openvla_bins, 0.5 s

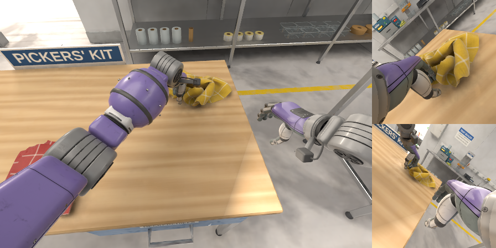R 237 14 508, -8 40 91, -26 -89 37, 59, tips 15 10 124, 21 84 125, 4 84 125, -13 85 121. L -21 -103 675, 0 62 79, -14 78 -61, 26, tips 15 -26 125, 21 -67 125, 4 -67 125, -13 -68 122. Base. Head -5 52. Camera 1295, 0 -62 -79

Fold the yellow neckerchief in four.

128 128 128 128 128 128 157 128 128 128 128 128 128 128 128 128 128 128 128 143 129 129 128 128 128 69 128 128 128 128 128 128 128 128 128 128 128 128 128 128 128 128 128
